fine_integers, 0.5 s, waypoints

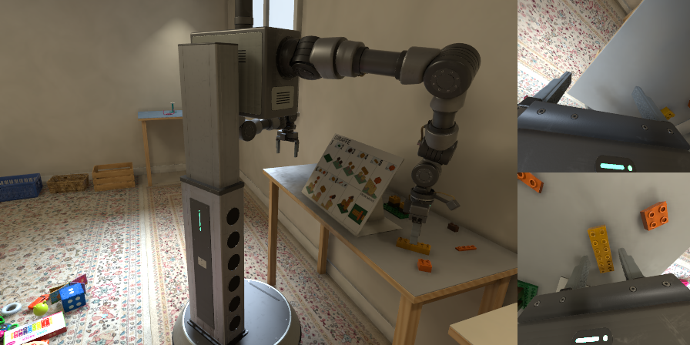R 189 -603 47, 0 0 -100, -99 -17 0, 52. L 589 194 89, 0 0 -100, 0 -100 0, 110. Base. Camera -809 -823 551, 71 62 -32, 66 -75 1
18864,-60307,4727,24019,-20233,41,5249,58901,19440,8866,-31411,0,9,11000,0,0,0

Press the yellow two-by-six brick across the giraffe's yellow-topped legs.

19124,-60204,1991,23894,-20381,21,5249,58928,19436,8843,-31412,1,13,11000,-1,0,-2
